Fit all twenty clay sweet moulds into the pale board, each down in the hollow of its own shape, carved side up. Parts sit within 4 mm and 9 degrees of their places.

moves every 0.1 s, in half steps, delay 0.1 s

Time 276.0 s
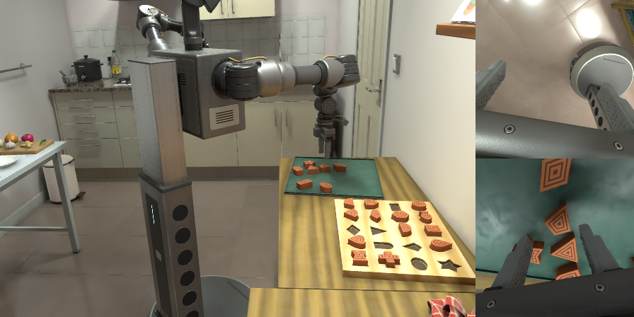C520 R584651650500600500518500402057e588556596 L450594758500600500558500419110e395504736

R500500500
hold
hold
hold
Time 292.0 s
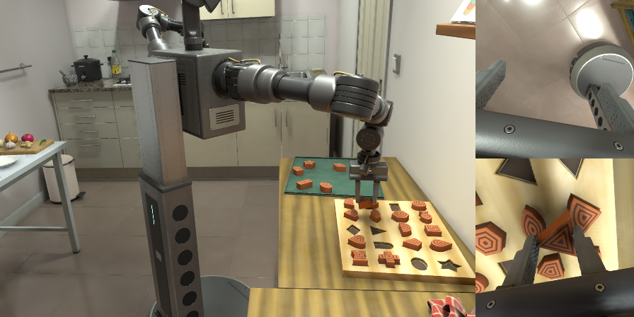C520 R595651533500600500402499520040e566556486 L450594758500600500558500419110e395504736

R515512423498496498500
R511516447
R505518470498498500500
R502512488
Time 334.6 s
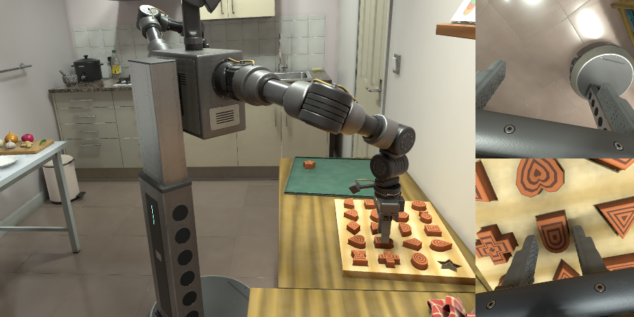C520 R594657495500600500516500599042e547558473 L450594758500600500558500419110e395504736

R491470561500490500500
R488480581500484500500e524504514
R487488599500480500500
R485494609500478500500
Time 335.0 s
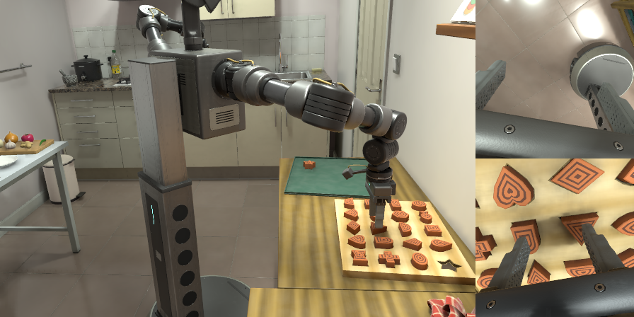C520 R592651509500600500507500600063e548558473 L450594758500600500558500419110e395504736

R482498613500478502500
R482500613500478502500
R482500613502478500500
R483500611502478500500
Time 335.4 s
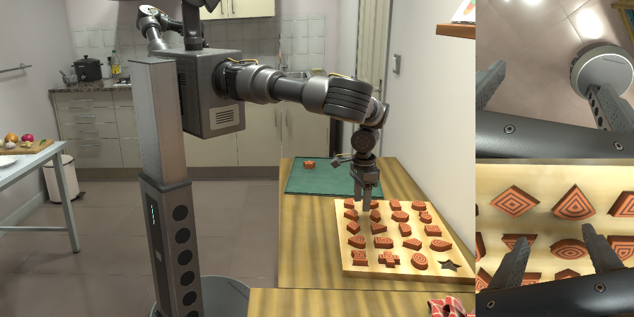C520 R589651533500600499491501600063e562556483 L450594758500600500558500419110e395504736

R482500613502478500500e579492583
R484500613500478500500e577492593
R484498613500478500500e574492602
R482500613500478502500e566496609
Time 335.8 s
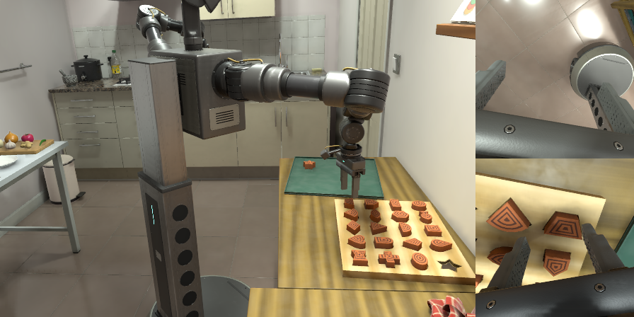C520 R585651557501600500475501597063e579555501 L450594758500600500558500419110e395504736

R482498613502478500500e557496615
R483500611502478500500
R483500609500478500500
R482498613500478500500
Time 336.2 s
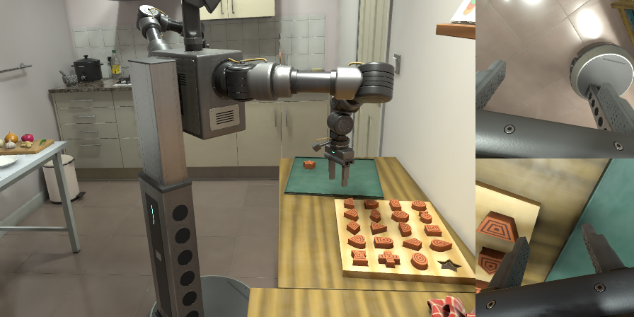C520 R582651581500600500459500591063e591554525 L450594758500600500558500419110e395504736

R483498611500478500500
R484500613502476500500e513496622
R484500613502478500500
R484498613500478500500
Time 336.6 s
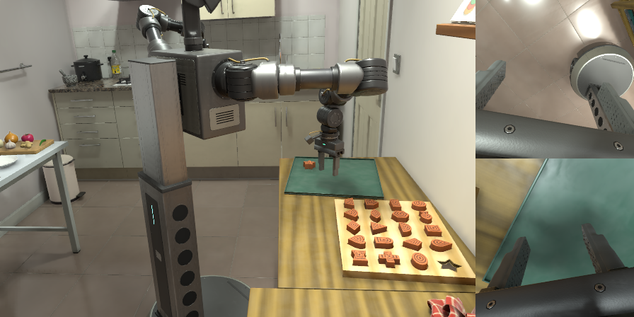C520 R578651605500600500444500583063e597555551 L450594758500600500558500419110e395504736

R481500610500478500500
R483500609500478500500
R485500609502478500500
R485500609502478500500e472496603
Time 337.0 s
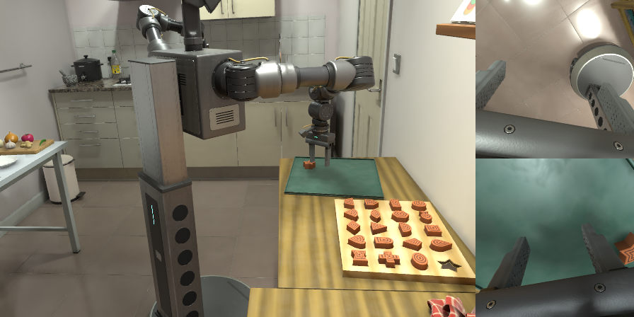C520 R574651629500600499431500573063e594555576 L450594758500600500558500419110e395504736

R483502611500478500500
R483504609500478498500
R486512595502480498500
R489520577502482500500
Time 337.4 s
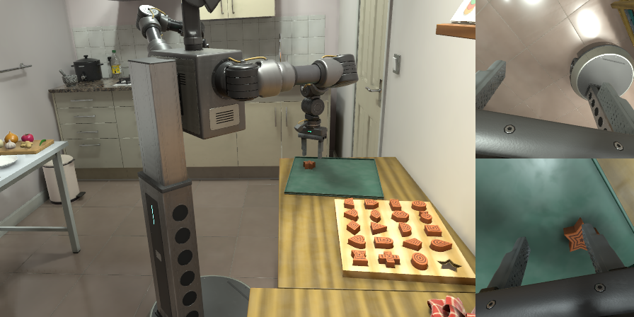C520 R571652653500600499420500561063e587555598 L450594758500600500558500419110e395504736

R493528550500488500500
R495530528
R498520512502498498500
hold
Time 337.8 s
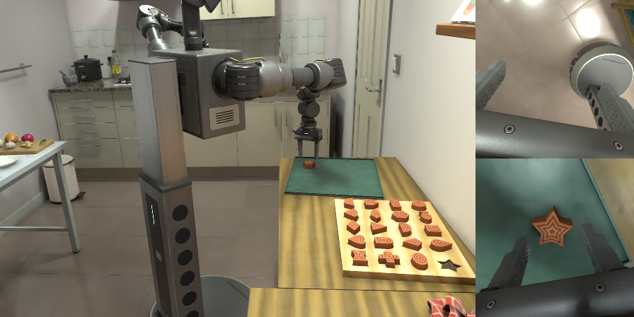C520 R569657663500600499416500555063e580560610 L450594758500600500558500419110e395504736

hold
hold
hold
hold
R502514500
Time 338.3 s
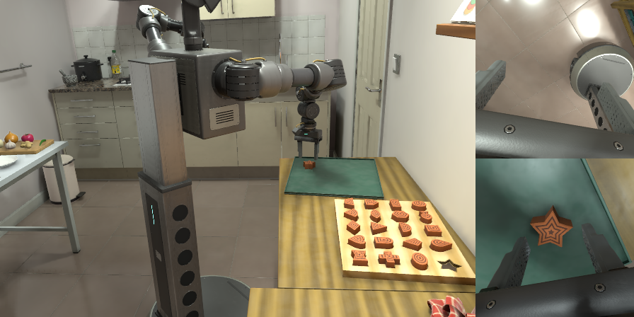C520 R569658663500600500416500554063e580560610 L450594758500600500558500419110e395504736

R502528500
R500532500
R500526498
R500516498
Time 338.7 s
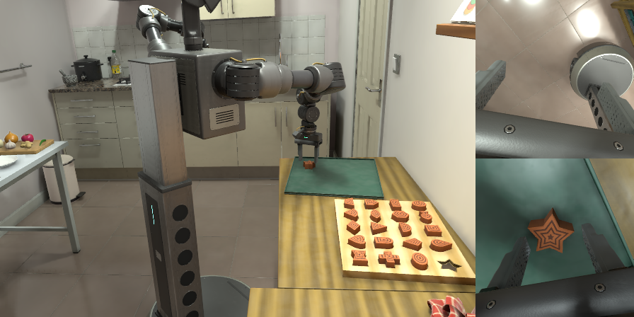C520 R569662663500600500416500554063e579564610 L450594758500600500558500419110e395504736

R500508500e497500504
hold
R500500500
hold
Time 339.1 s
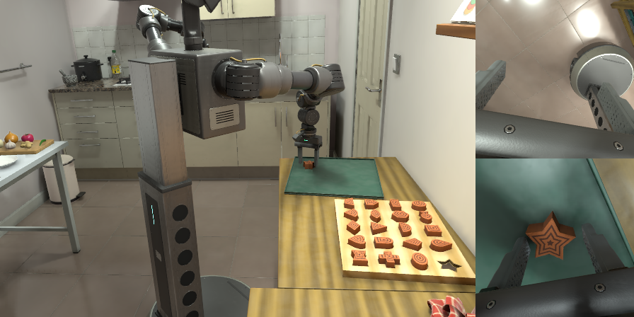C520 R569665663500600500416500554063e578565611 L450594758500600500558500419110e395504736

R500500498500500502477
hold
R500500500500500500500
hold
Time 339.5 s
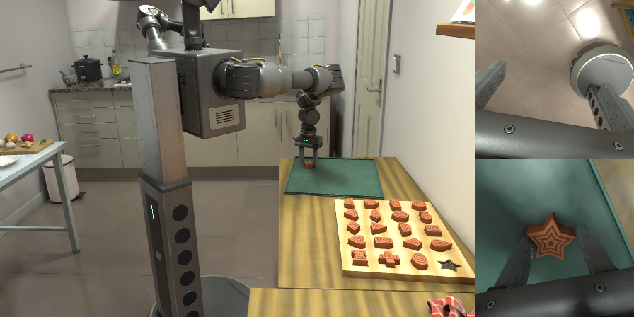C520 R569665663500600500416500554048e579565611 L450594758500600500558500419110e395504736

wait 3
R500500498500500500490
hold
hold
R500500500
hold
hold
R500486500
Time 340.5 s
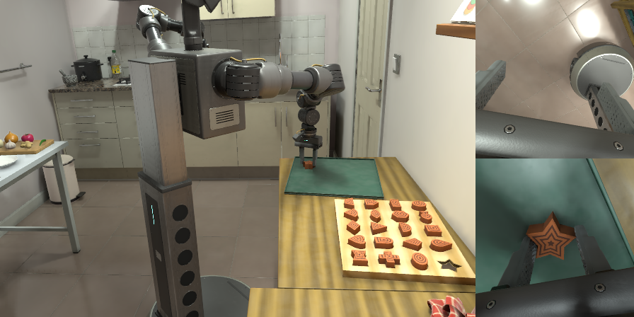C520 R569665663500600500416500554047e579565611 L450594758500600500558500419110e395504736

R500472500
R500456500
R500448498
R505456485
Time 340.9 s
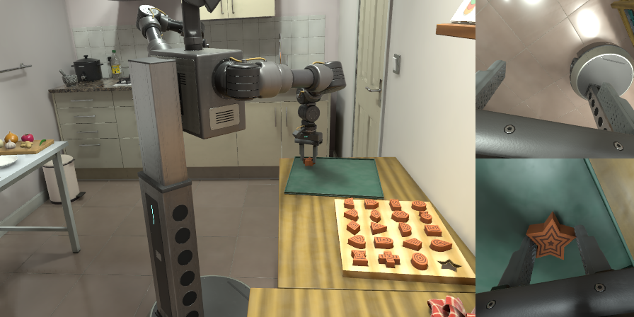C520 R569659663500600500416500554047e580561610 L450594758500600500558500419110e395504736

R510466467
R516478442500502500500e533478449
R524486421500504500500e540480432
R529494406e541486416
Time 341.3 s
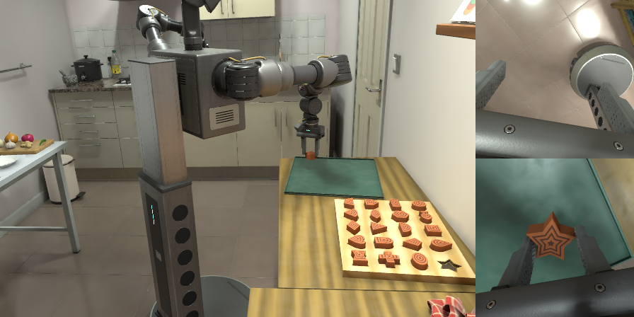C520 R571652656500600500416500555047e584556603 L450594758500600500558500419110e395504736

R532494398500504502500
R531498392
R531500392498504500500
R531500392498504500500
